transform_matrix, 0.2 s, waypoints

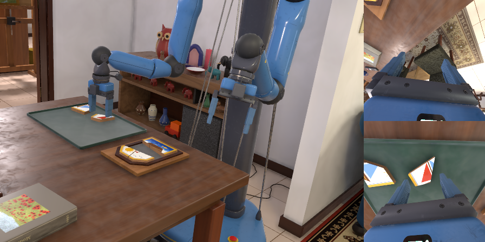R 411 -376 45, 0 1 -100, -6 100 1, 77. L 524 249 203, 34 3 -94, -48 87 -15, 94. Base. Camera 1420 685 558, -78 -52 -34, -58 81 10
right matrix: -0.998 -0.059 0.002 0.411 -0.059 0.998 0.009 -0.376 -0.003 0.009 -1.000 0.045; gripper: 0.077
left matrix: -0.813 -0.476 0.336 0.524 -0.497 0.867 0.027 0.249 -0.304 -0.145 -0.941 0.203; gripper: 0.094
base: 0.000 0.000 0.000

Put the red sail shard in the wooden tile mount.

right matrix: -0.999 -0.036 0.000 0.411 -0.036 0.999 0.003 -0.385 0.000 0.003 -1.000 0.042
